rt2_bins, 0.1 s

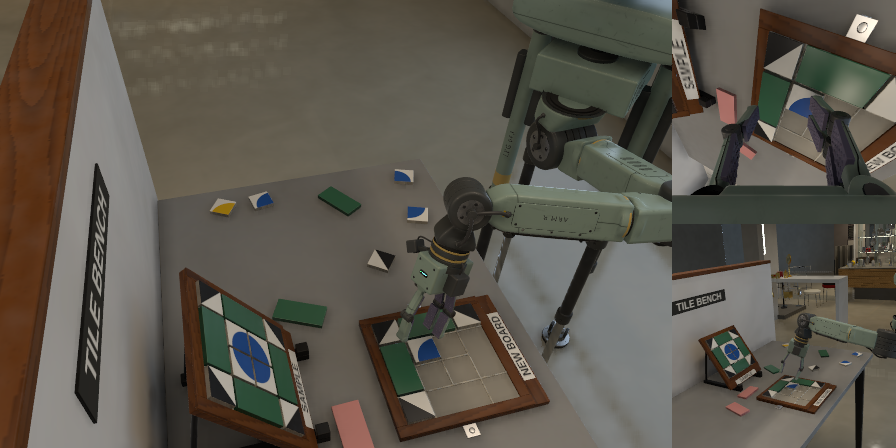R 769 -21 82, 37 -2 -93, -86 36 -35, 63. Base. Camera 1327 211 885, -58 -44 -69, -60 80 0

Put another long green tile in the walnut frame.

0 118 117 129 121 124 140 120 128 128 128
